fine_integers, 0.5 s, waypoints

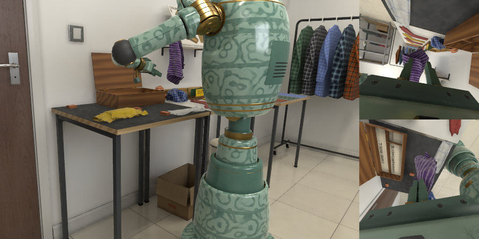R 487 -93 1180, 5 21 -98, -89 -44 -14, 2. L 464 73 999, 2 -93 -38, 100 2 0, 32. Base. Camera -597 1108 1094, 64 -74 -22, -75 -66 4
48665,-9316,117986,-25015,15300,976,179,46419,7345,99904,14673,15022,-9850,3164,0,0,0

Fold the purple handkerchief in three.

49378,-8952,117792,-26909,11881,1295,287,46251,7423,100069,14331,15045,-9921,3164,2,-10,1
